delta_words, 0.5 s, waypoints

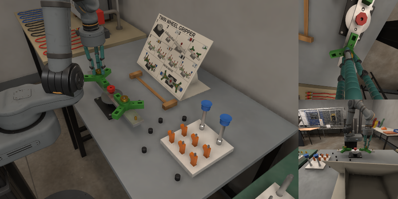R -235 547 898, 1 100 1, 9 1 -100, 30. Base. Camera 1523, 0 63 78, 100 0 0

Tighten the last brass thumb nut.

R near 1 cw 63 tipleft 1 close 12
